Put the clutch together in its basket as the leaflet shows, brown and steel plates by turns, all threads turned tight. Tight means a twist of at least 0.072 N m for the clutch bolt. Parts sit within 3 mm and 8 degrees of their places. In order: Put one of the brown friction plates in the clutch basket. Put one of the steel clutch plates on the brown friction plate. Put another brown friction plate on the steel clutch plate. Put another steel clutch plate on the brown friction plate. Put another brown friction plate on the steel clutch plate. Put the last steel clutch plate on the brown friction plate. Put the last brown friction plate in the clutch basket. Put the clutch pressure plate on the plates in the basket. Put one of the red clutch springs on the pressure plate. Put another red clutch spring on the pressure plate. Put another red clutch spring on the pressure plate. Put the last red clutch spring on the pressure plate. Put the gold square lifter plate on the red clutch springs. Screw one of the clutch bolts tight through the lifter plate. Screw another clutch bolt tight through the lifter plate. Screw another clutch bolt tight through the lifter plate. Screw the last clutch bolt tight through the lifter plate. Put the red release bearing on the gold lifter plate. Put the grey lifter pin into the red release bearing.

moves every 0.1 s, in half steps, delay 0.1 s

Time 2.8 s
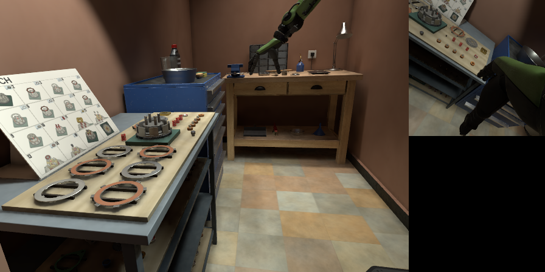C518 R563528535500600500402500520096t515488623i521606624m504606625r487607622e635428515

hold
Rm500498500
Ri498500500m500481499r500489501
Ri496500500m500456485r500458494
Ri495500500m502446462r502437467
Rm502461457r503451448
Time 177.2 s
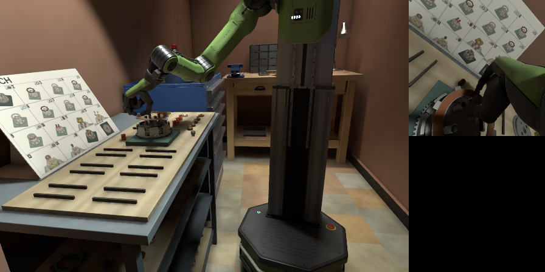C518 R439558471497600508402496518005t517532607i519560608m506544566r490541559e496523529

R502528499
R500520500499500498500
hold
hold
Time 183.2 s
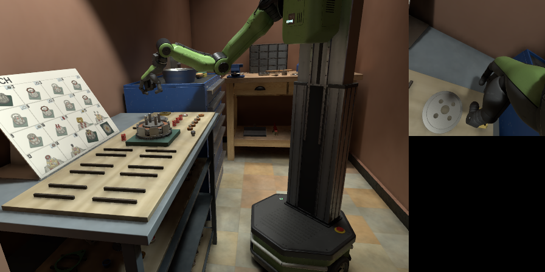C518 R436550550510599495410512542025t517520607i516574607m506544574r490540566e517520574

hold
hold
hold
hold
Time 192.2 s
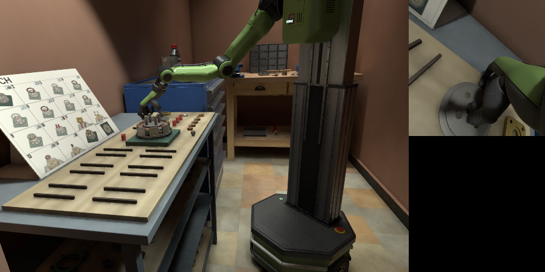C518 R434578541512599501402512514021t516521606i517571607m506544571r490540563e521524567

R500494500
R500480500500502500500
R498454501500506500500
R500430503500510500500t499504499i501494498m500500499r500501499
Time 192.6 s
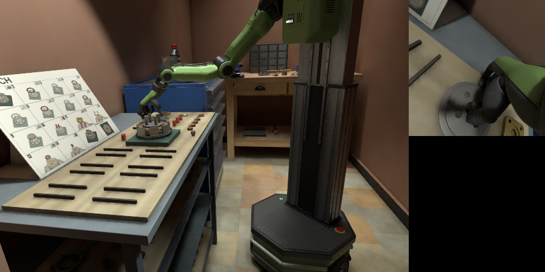C518 R434576541512599501402511515021t517522606i517571608m506544570r490540562e521524568

R501412502500510500500
R501408502500510500500t499505498i501492497m500500498r500501498
R501418502500508500500
R500440500500506500500t500506498i501491497m500500498r500500498
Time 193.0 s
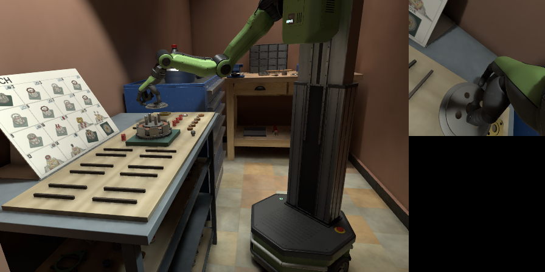C518 R434559542511599500403511522021t516522607i517571608m506544569r490542561e519522569

R500464500
R500484500t501508497i502490496m500501498r499501498
R500496500
Rt501509497i502489495m500501498
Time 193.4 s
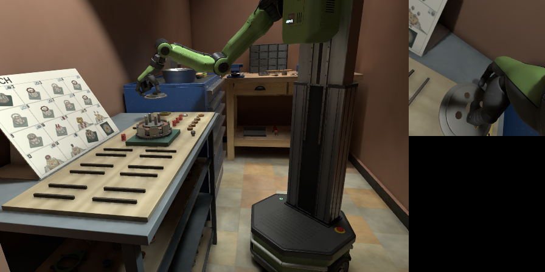C518 R434550542511599500404511525021t516522607i517571608m506544566r490542558e517520569

hold
Rt500510497i502488495m500500498r500500499 B501500504
B502500514
B504500529
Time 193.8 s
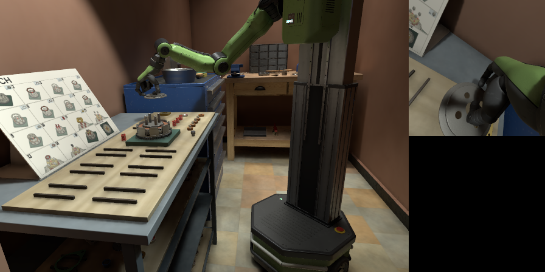C518 R434550541511599500403511524021t516522607i517570608m506545564r489543557e516520569

R500500494 B507500544
B509500557
B510501566
R500498497502500499500 B511501571
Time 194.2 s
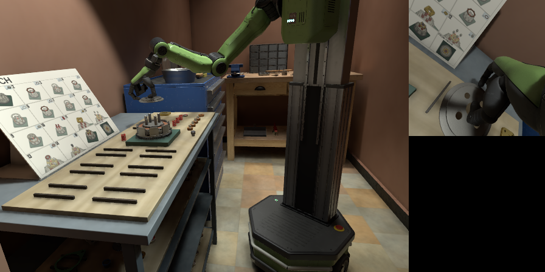C518 R434551508511599501401511507021t516522607i517570608m506545563r489543557e511520549

B512501572
R502498499500500500500 B511501570
B510501566
B509501557
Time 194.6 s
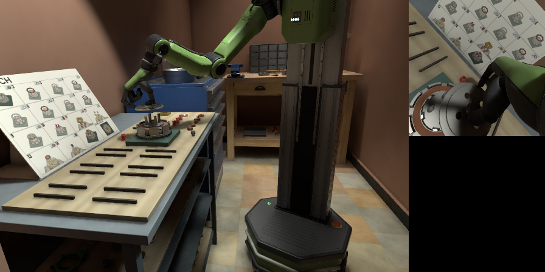C518 R441550471511599504401511488021t516522607i517570608m506545563r489543557e508519529

R501498502 B508500546
B505500532
B503500517
R500498503
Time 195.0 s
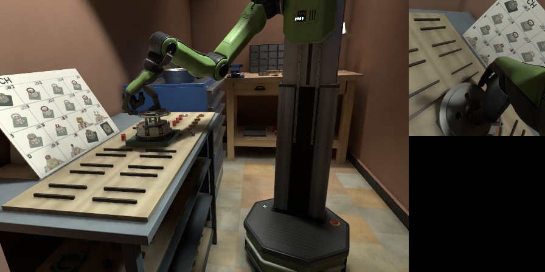C518 R449551448510599505404511476021t516522607i517570608m506545563r489543557e509519510

R498498504
hold
hold
hold
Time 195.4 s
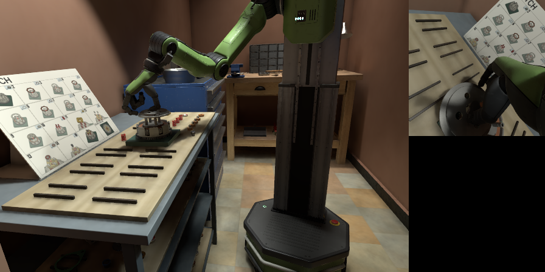C518 R449550448510599505404511476021t516522607i517570608m506545563r489543557e509519511

R496498514500508500500
R492498531500516500500
R486500546500522500500
R484500553500528500500
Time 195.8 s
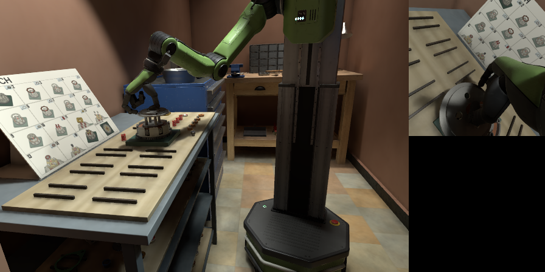C518 R448550453510599504402511484021t516522607i517570608m506545563r489543557e508520513

R486498554500530500500
R487500553500530500500
R487502550500530500500
R489506546500528500500
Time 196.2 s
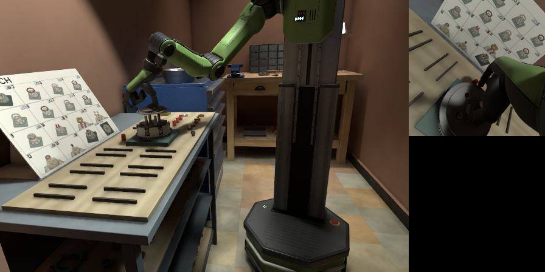C518 R445550464511599502401511506021t516522607i517570608m506545563r489543557e506520520

R493510532500520500500
R497514518500512500500
R499510508
hold
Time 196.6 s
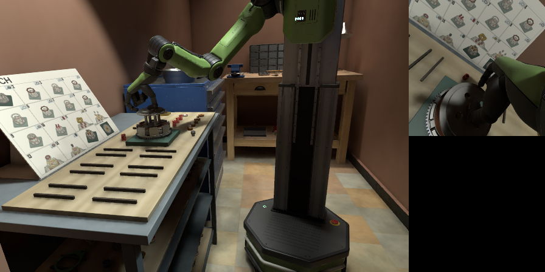C518 R443553470511599500402511519021t516522607i517570608m506545563r489543557e505520524

hold
R500502500500502500500
R500506500499502498500
R500514497
R500520497
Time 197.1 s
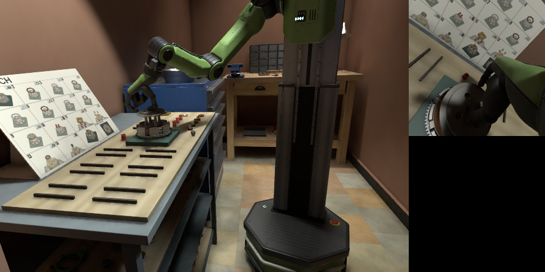C518 R443554470511599500403511520021t516522607i517570608m506545563r489543557e505521524

R502530499499500498500
R503538500
R501538502499500498500
R500542503
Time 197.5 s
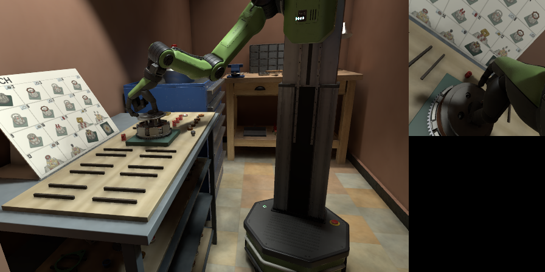C518 R443557469511599498403511520021t515522605i517571608m506545563r489543557e506521524

R497532503
hold
hold
R498524504500500500500
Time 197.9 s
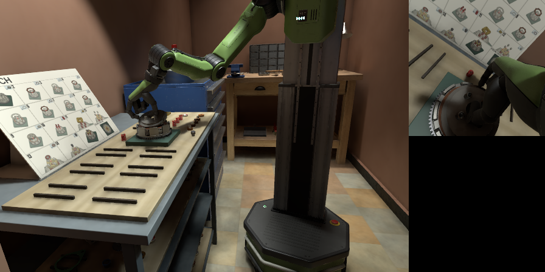C518 R444559469512599498403512521022t516521606i517571608m506545563r489543557e506522523

R498516504498500504500
R500508506497498505500
R500502506496498508500
R500496506495500507500
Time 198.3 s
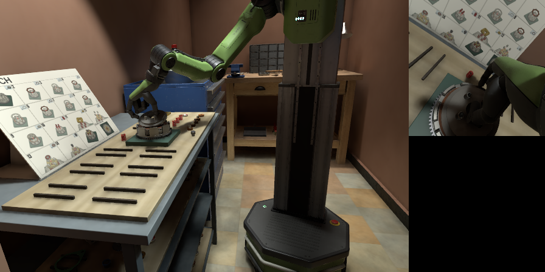C518 R443559469508600495402509520022t516521606i517571608m506545563r489543557e507523526

R501492504497500505500
hold
R501496502
R501498502498500501500
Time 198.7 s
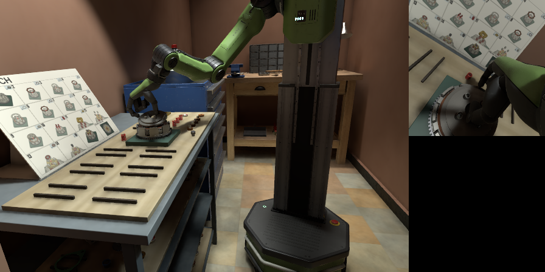C518 R443558470506600494402507520022t517521607i517570608m506545563r489543557e507524528

hold
hold
R501490502
R501482502501500502500
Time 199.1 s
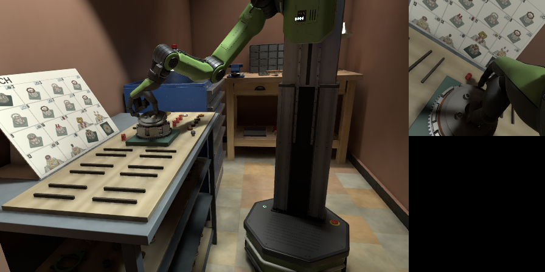C518 R443558470505600493402506520021t517521607i517570608m506545563r489543557e507524529

R501478502
R501482502503500500500t501512495i502490496m500500499r500501499
R497490503508500494500t500513495i501493498
R497498505512500487500
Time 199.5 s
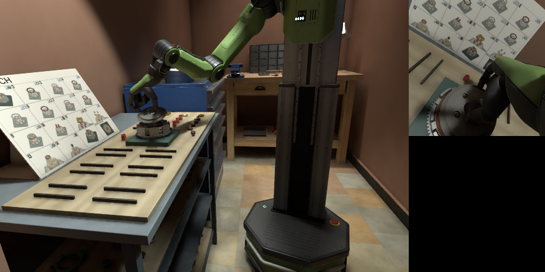C518 R444554470505600495402506520017t519523607i518563605m506545563r489543556e506523529

R497506503509500489500t499514494i501492498
R500512500t499511495i502490496
R502512499
R502510499
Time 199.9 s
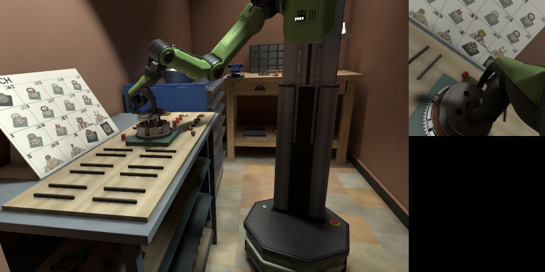C518 R443556471511599500403511521015t518525607i518566608m506545562r489544556e505521525

hold
R500504500
hold
hold
R500494500
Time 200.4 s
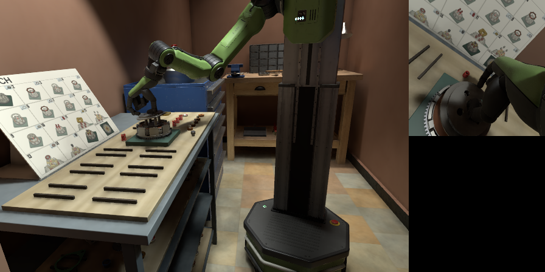C518 R443556471511599500403511521015t518526607i518566608m506545562r489544556e505521525

R500484500
R500474500t499510496i502488493
R501472502
R501480502
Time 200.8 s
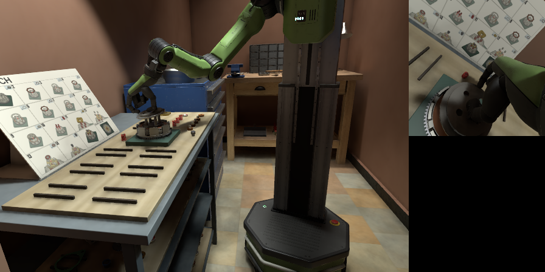C518 R443554471511599500403511521015t518525607i518566608m506545562r489544556e505521525

hold
hold
hold
R503504497492502506500
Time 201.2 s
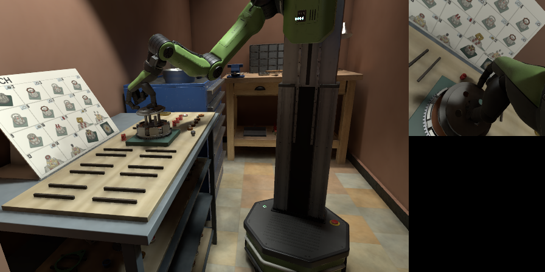C518 R443551471511599501403510521015t518525608i519565607m506545562r489544556e504520525

R506510495485504513500
R506516498487504509500
R503520500
R502514499
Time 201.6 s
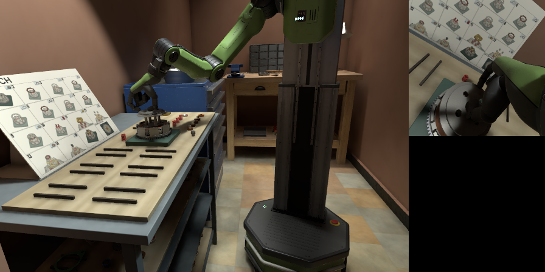C518 R444554470504600493403506523015t518525608i519565607m506545562r489544556e506523529

hold
R502500499
hold
hold
R502500499
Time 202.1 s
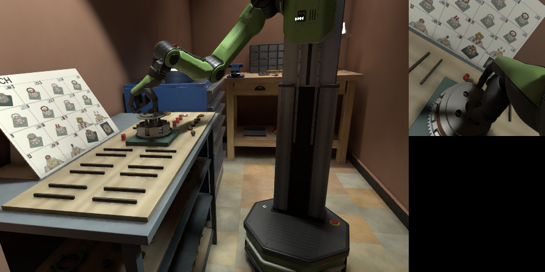C518 R444555470505600493403506523015t518525608i519565607m506545562r489544556e507523529

R502502499
hold
R503500500
hold
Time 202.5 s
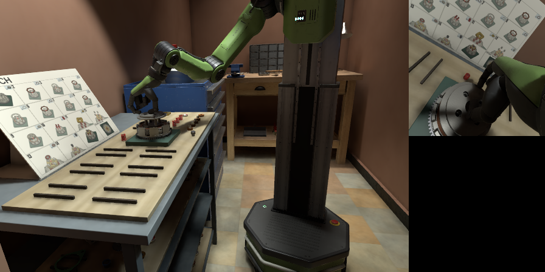C518 R444556470505600493403506523015t518525608i519565607m506545562r489544556e507523529

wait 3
R500502500
R499506498
R499508498
R499508498
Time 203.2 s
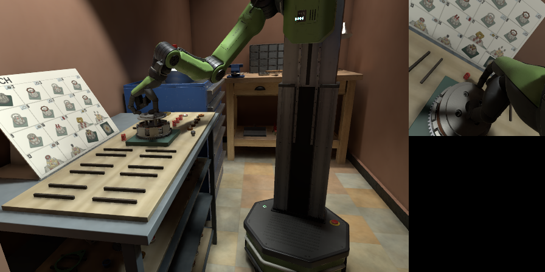C518 R444556470505600492403506523015t518525608i519565607m506545562r489544556e507524529

R500510500500500500500
R500510500
R502510499
R502510499499500498500
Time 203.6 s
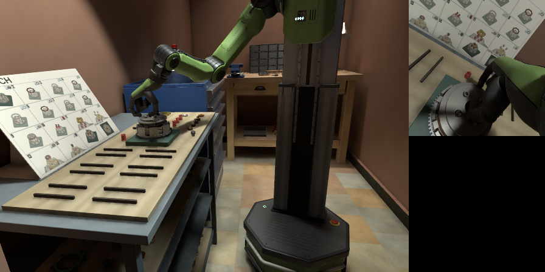C518 R444559470505600492403507522015t518525608i519565607m506545562r489544556e507524529

R502510499
R500510500
R500510500
R500510500
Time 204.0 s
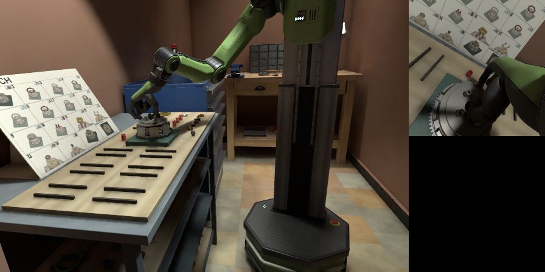C518 R444561470506600492403507522015t518525608i519565607m506545562r489544556e508524529

R500508500
R500506500
hold
hold
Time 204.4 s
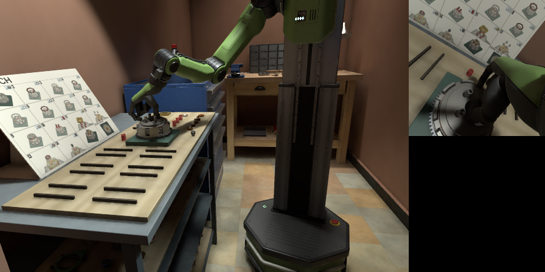C518 R444562470506599492403508523015t518525608i519565607m506545562r489544556e508525529

R500500500500500500500
hold
hold
hold
R500500500500500500500
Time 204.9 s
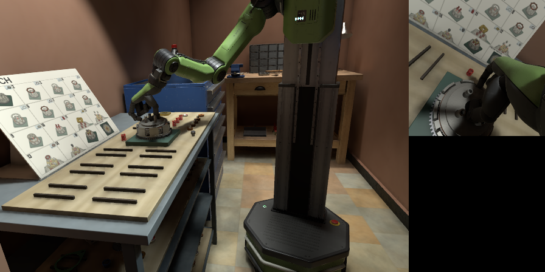C518 R444562470507599492403508523015t518525608i519565607m506545562r489544556e508524529

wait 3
Rt499508497i500492497
Rt500502499i500498499
Rt500499500i500501500
Rt500497500i501502500
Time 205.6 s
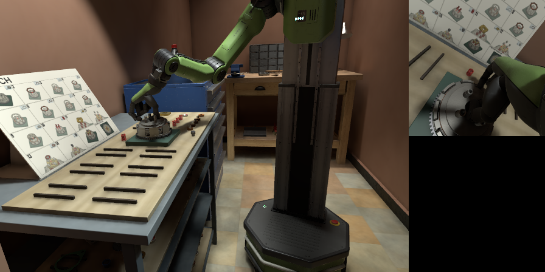C518 R444562470507599492403508523015t518525608i518565607m506545562r489544556e508524528

Ri500503500
Ri500502500
hold
hold
R503496500
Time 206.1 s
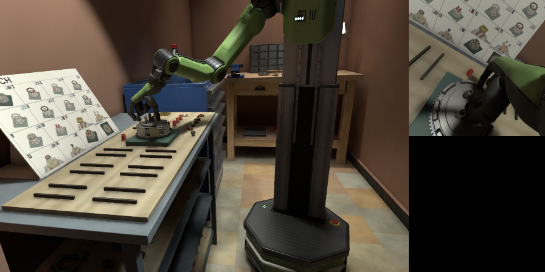C518 R444562470507599492403508523019t518522608i519568607m506545562r489544556e508524528

R503484500500498503500t499499500
R500468500503496503500
R499452498505492503500
R500448497507488502500m500500501r500499501
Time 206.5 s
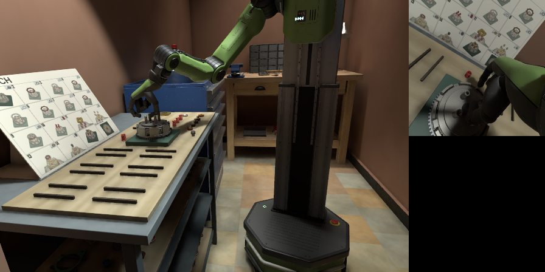C518 R444557470505600493403507521020t518522608i519568607m506545562r489544556e507524529

R502462499508490501500t499501499i499501501m500499505r500498505
R499478498507492499500t500502499m500499506r501497506
R499490498t500502499i499501501m500500506r501498507
Rt500502499m500500506r500499505
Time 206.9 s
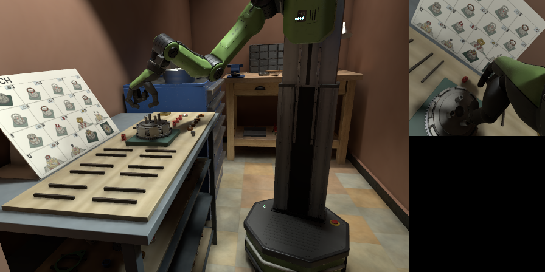C518 R444550470505600499401505515019t517523608i518569607m506544568r490541561e505522527

Rt500501499m500500505
Rr500500502
Ri500501501m500500502
Rt500497505i498505507
Rt500487514i497516515
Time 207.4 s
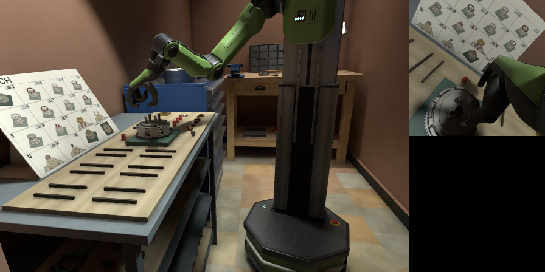C518 R444550470505600499401506515017t517524606i517569608m506544574r490540566e505522527

Rt502474517i498528515
Rt499471510i500526507
Rt498478502i501517500
Rt497489499
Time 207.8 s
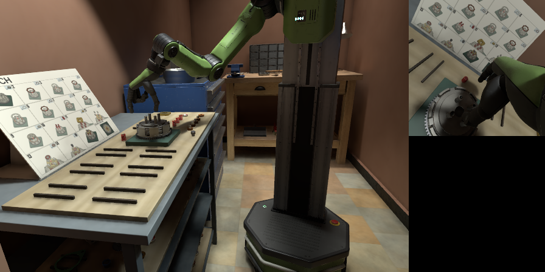C518 R444550470505600499401506515057t518499624i514598625m506544574r490540566e505522527

Ri500503499
hold
hold
hold
hold
